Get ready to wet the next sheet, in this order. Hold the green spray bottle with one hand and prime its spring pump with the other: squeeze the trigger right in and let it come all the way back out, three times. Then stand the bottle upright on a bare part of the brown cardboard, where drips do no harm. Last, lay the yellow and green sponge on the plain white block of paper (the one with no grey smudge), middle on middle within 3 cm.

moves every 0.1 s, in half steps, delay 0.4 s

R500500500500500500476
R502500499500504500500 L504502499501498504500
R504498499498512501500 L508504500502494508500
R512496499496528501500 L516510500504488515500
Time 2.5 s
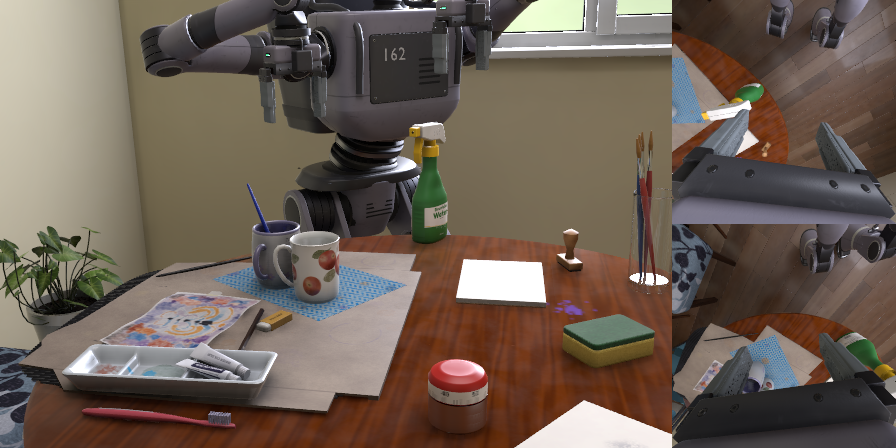C517 R480553591501600500585499552094e416521618 L559535613500600500585500553094e605491668

R518494497494544500500 L527516499507480525500
R524492498494556500500 L536520497509474533500
R526490497493564498500 L539522498510472537500
R528488497491570498500 L541524497510470539500
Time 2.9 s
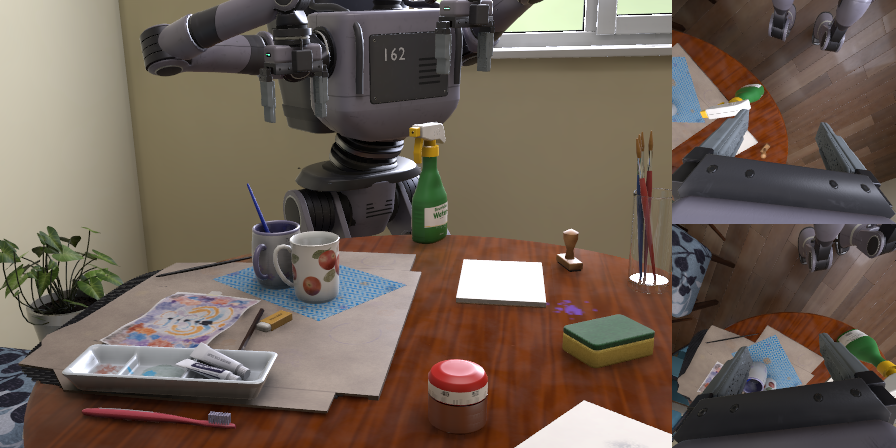C517 R481552591501600499588500547094e417520618 L560536613496600501583503555094e607492668

R528488497491572496500 L543522497511468541500
R528490497491570496500 L546522494511466543500
R526490497491568496500 L546522494514466544500
R526490495490568494500 L548522493514468544500
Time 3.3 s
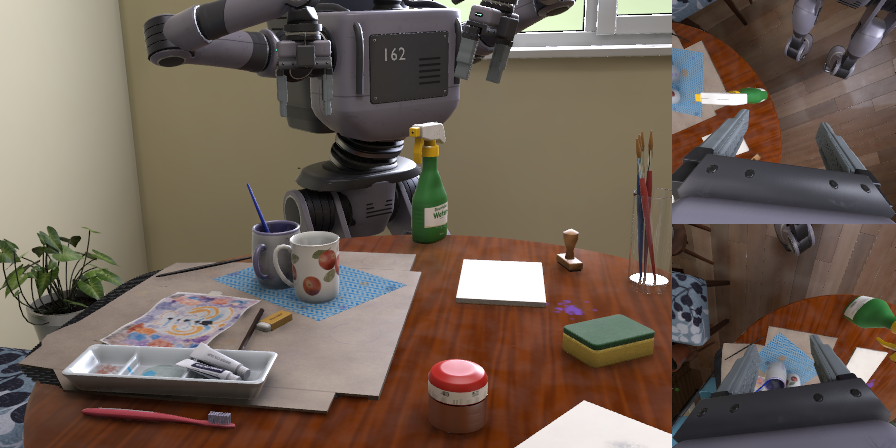C517 R485551590500600495599501513070e419516615 L567539613475597504572515568094e618499670

R528490495490570492500 L547520492511468543500
R528490497490570492500 L547520492511468541500
R526488497490572492500e525462493 L547520492511466543500
R526488497489570490500e524462496 L549520491511466543500
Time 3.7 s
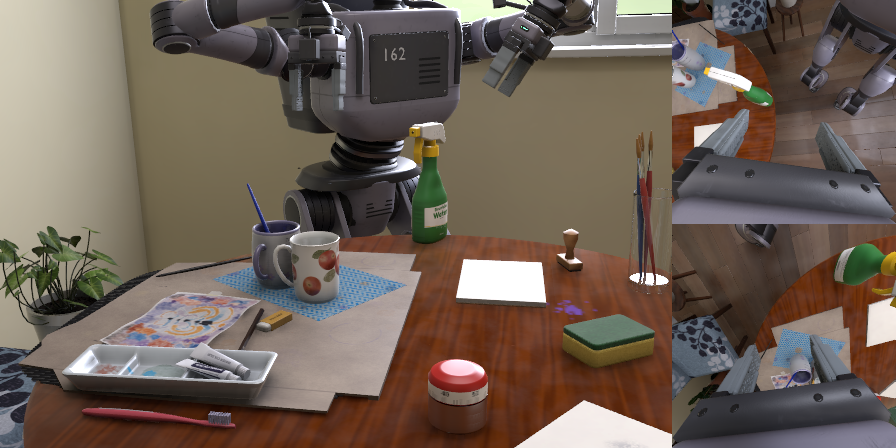C517 R491548590498599488591497458070e423510613 L577544611443582502543527586094e632510676

R528488497489570490500e526464495 L551518490511466543500
R528490497489570489500e530466494 L549518491511468541500
R528490497487572489500 L549518489511470541500
R528488497486572487500 L549516489511470541500
